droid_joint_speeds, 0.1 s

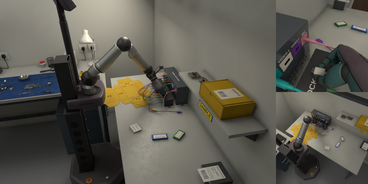R joints 1 50 21 95 96 -58 -6, 635 9 928, 50 0 -86, 0 -100 0, 9, tips 14 30 125, 15 63 127, 7 45 64, -11 43 56, -22 42 51. Torso joints 725. Base. Camera 205 -1341 1819, 13 84 -53, 98 -17 -4

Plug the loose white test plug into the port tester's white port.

[0.00, 0.00, 0.00, 0.00, 0.00, 0.00, 0.00, 0.80, 0.000, -0.035, -0.010, -0.001, 0.050, -0.019, 0.000, 0.011, 0.030, 0.001, 0.001, 0.021, -0.005, -0.010, 0.009, 0.000, 0.000, 0.000, 0.00]
